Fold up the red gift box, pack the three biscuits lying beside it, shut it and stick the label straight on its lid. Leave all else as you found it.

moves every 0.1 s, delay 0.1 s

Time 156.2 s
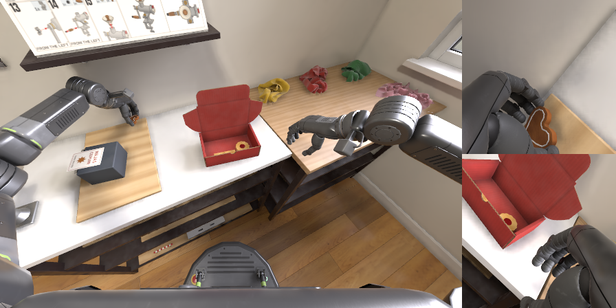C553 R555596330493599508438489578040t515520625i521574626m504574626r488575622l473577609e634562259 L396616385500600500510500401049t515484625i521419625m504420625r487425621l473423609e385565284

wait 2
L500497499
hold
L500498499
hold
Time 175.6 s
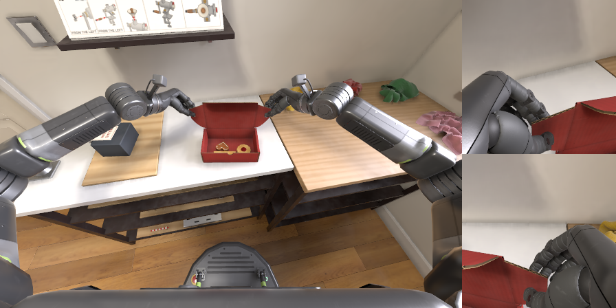C553 R536594370439578513508489599015t515531624i521562625m504560626r488562622l472564609e617572283 L466594370561578514509511401009t515467625i521444626m504440626r487439622l472436609e384567282

Rt500504500i500494500m500494500r500495500l500495500 Lt500494500m500506500r500505500l500505500
Rt500504500i500494500m500494499r500495500l500495500 Lt500498500r500506500l500506500
Rt500504500i500494500r500495500l500495500 Lt501484494i499509497m500503498r500509500l500509500
R499499497502504500500t500504500i500495500m500499500r500495500l500495500 L501499497502496501500t503470484i498518491m500506495
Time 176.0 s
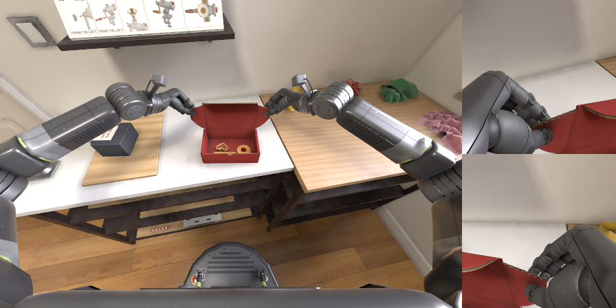C553 R536594370439578513508489599003t515536624i521555626m504553626r488556622l472558609e617572283 L466594370561578514509511401001t515463625i522447626m504447626r487445622l472442609e384567282

R498499496503508500500t501508498i500496498m500497499r500493500l500493500 L502499496503492501500t506460476i497524487m501510493
R497499495504510500500t502523490i499488494m500493496 L503499495504490500500t506463478
R497500495504510500500t505536480i498481489m501488493 L503499495504490499500i498526487m501512494r502507496l500502500
R497499494503510502500t506537477i498479488m501486492 L503499494503490498500r502508496
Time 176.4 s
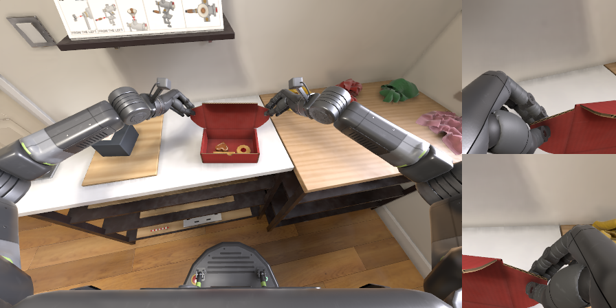C553 R535594370441577523519485597000t515540624i521552625m504553626r487548622l472550609e617576282 L467594369558577524520515403000t515459623i521448626m505446625r487451622l472450609e384570281

R497499494501510503500t506536479i498477488m501485492r500498499 L503499494501490497500i497526486
R497499494501510504500m499484491r502492496 L503499495501490496500
R497499495501509505500 L503500495501491495500
R497499494501509506500 L503500494501490494500
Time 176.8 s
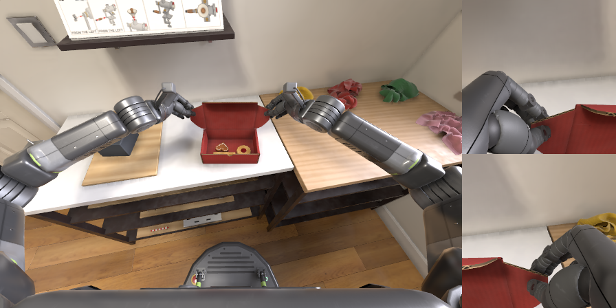C553 R535594368443575532532484593000t515541623i521552625m507553626r487548622l472549609e616578281 L467594368557575533533516407000t515459623i521448626m504447625r487452622l472451609e385573281

R496499494500510506500 L503499494500490494500
R496500494500511507500 L504500493500490494500
R496499494500511507500e494509502 L504500494500490493500e505508503
R496500493499510508500 L505500493499490492500
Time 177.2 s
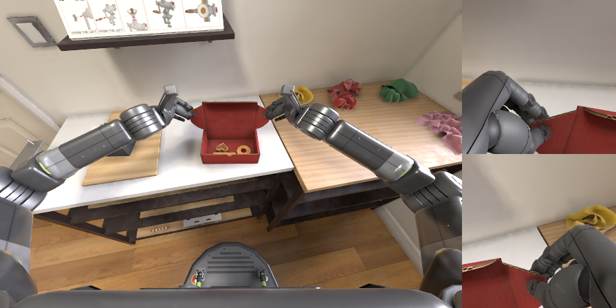C553 R535594367443571541546486588000t516540623i521552625m505552626r488548622l472549609e614583281 L467594367557571542547514413000t515459623i521448626m504447625r487452622l472451609e386577281

R495500494499509509500m500486492r501495497 L505500494499491491500
R496499494499509510500 L505500494499491491500
R496500494499509510500r501497499 L504500494499491490500m501510495r501507497
R496500494500509509500t505537478m502488494r500498499 L504500494500491490500
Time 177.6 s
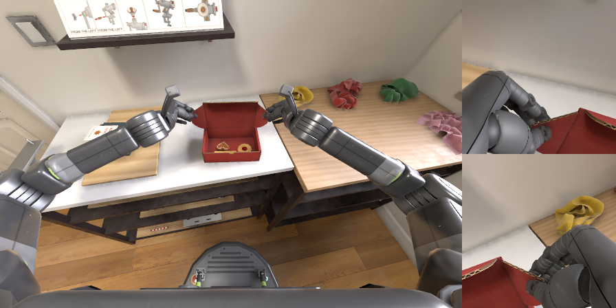C553 R534594365442565548558492581000t516540624i521552625m503550625r488546620l472549609e612586281 L468594365557565549559508420000t515460624i521449626m504448624r487451622l472451609e388580282

R496500494501509509500 L504500494501491490500
R496500494501509509500 L504500495502491491500t506461478i497524487m500508496
R496501495501508509500 L504500495502491491500
R495500495502508509500 L505500495502492491500
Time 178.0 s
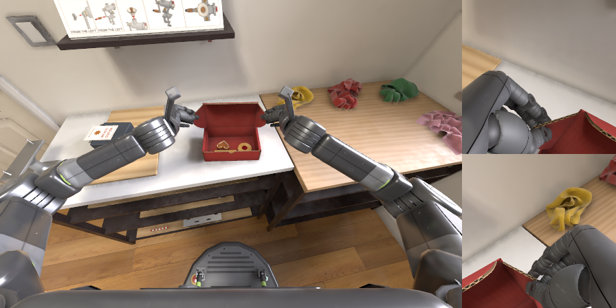C553 R532594363442558557570500572000t516538624i521551625m502550625r487547620l472549609e607592281 L470594363557558558571501429000t515461624i521450625m504449624r486451622l472451609e392586282

R495500495503508509500t505540477i498480489m503489494 L505500495503492490500t506460477i497523488m501506497
R495500495503507509500 L505500495503493491500e507510499
R495500495502507509500 L505500495503493491500
R492499494501510509500 L508500494501490491500
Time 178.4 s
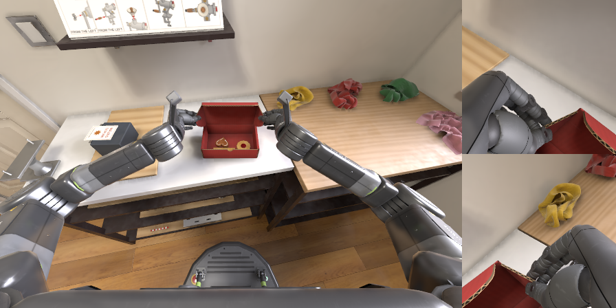C553 R531594362443550565577505563000t516538624i522550625m506550625r487549621l472549609e603597280 L471594361556550566578495438000t515462624i521450625m504449624r486451622l472451609e396590282

R488500494499512509500i497482491e475513509 L512500494499487491500
R485500495498514509500e469512513 L515500495498486491500m500505498r503508496
R483499496498514509500 L517500496499486492500
R481499496499514508500i497481490m498486493r502493497 L518499497500486492500e539517511
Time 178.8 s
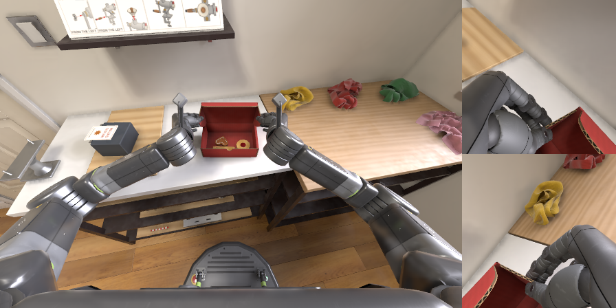C553 R528594361451546574586513549000t516538624i522550625m507552625r487550622l472549609e595601284 L473594360548545575587487452000t515462624i521449626m505448624r487451622l472451609e404595286

R481500496500513508500e461515506 L519500496500487492500e541521506
R485502492e473516496 L515502492i497526486m500508497e528520497
R489505488500499505500t505539477i498478488m501484491r502492496e488516488 L511505488500501496500e511517490
R492508485e496517482 L508508485e503517484
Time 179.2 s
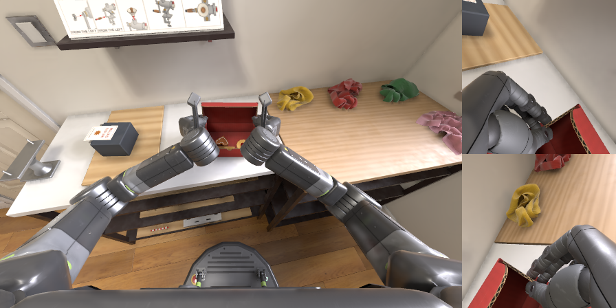C553 R525594359464543583593519530000t516539624i521553626m504554626r487551622l472549609e581606286 L477594359535543583594480471000t516461624i522447626m504446625r488449623l472451609e418602288

R492511483e495520478 L508511484e504520480
R493514483e494521475 L507513484t504461478r501510494e505522477
R494514484e495520475 L507514485e504522476
R494517486e500516478 L507516486e504521475
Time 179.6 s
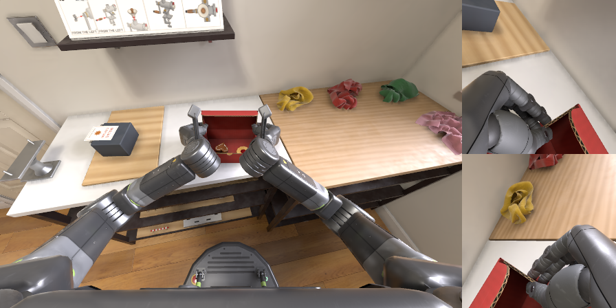C553 R525599353464542583593520531000t515539624i520552625m502554626r487551622l472549609e579615277 L477599353535542584593480471000t515461624i521447626m504446626r487450622l472451609e421612279

R494518488t506538478i499478489m503482490 L506518487e504520474
R495520489 L506520489t507463479m501511494r501500501e505519473
R497519491498496501500t507537479r501497499 L505519492e504517474
R500514495498495498500 L501514495498505502500e501511481
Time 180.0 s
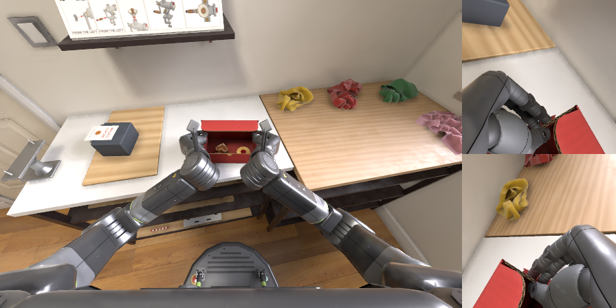C553 R525604349463540584593521531000t513539623i521553625m503555627r488544619l472549609e580618272 L477604349536540584593479470000t513460624i521447626m503445626r489458617l472451609e422617272

R503508499497495496500 L497508499497505504500e496505489
R503505500m502481489 L498504500497504504500i497528485
R500504500497497499500
Rt509538479m502481489l497501501
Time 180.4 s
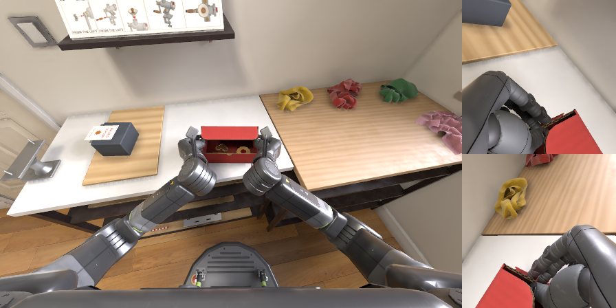C553 R526606348462542583593517533000t513539623i521551625m503554627r489544619l474548609e583618270 L475606347537542583593482468000t513460624i521448626m503445626r489457619l473452609e422620267

hold
Rl495501501
R499503501t504521492i499489496m501490495l498501500
R499501500t501500500i500500501m501500500l500500499 Lt510463479m501512494
Rt500499500i500501500m501501500r500501500l500501500
Rt500499499i500501499m500502500r500502500l500502500
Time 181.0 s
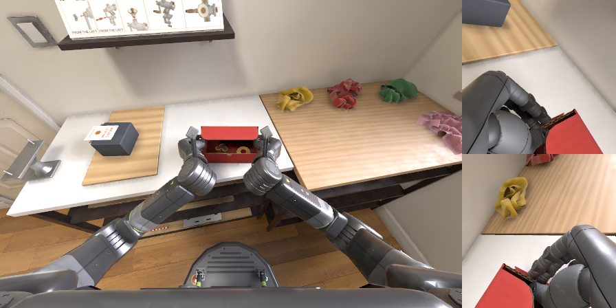C553 R526606348462543582593517534001t513538624i521552626m504554627r489544619l474549609e583618270 L475606347537542583593482468000t513460624i521448626m503445626r489457619l473452609e422620267

R499500501t500499499i500502499m500502499r500503500l500503500
Rt500498500m500503500r500504500l499504501
R500496494t501492501i500509500m500511500r499514501l499511500
R501488482i500512500m500511499l499516500e495507490
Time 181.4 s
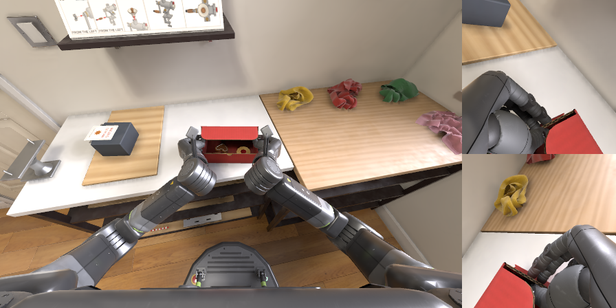C553 R526607347461544581592518535006t513536623i521555625m505557626r489547619l474552609e583618270 L475606347537542583593483468000t513460624i521448626m503445626r489457619l473452609e422620267

R508484478500497497500t501496501i500509500m500505499r499510502l500508500e501506486
R518486484498492491500t501494500i500508500m500505499r500512501l500509500 L501503500t511463479l498499500
R525488492498488487500t501490500i500509500m500508500r500512501l500511500
R525488496497487486500t501486500i500513500m499513500r500515501l499516500
